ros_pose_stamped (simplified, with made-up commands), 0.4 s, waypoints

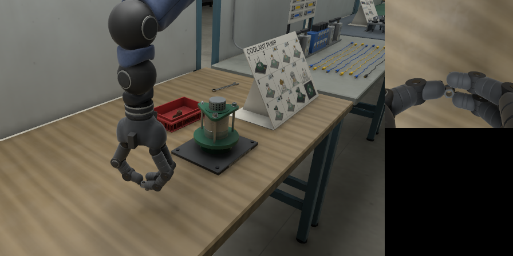R 481 -682 62, 1 0 -100, -66 75 -1, 5, tips 0 -16 158, 15 6 158, -15 16 161. Base. Camera 707 -111 520, -47 -75 -46, -85 53 0
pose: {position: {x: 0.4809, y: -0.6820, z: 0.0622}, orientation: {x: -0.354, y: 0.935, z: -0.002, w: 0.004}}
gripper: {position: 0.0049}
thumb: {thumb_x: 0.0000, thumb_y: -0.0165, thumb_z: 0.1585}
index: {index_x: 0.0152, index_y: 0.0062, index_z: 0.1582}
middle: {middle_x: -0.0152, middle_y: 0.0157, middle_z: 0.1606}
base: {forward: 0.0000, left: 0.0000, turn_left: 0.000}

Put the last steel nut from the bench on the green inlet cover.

pose: {position: {x: 0.4114, y: -0.7187, z: 0.1498}, orientation: {x: -0.559, y: 0.829, z: -0.004, w: 0.004}}
gripper: {position: 0.0000}
thumb: {thumb_x: 0.0000, thumb_y: -0.0118, thumb_z: 0.1557}
index: {index_x: 0.0152, index_y: 0.0066, index_z: 0.1580}
middle: {middle_x: -0.0152, middle_y: 0.0090, middle_z: 0.1570}
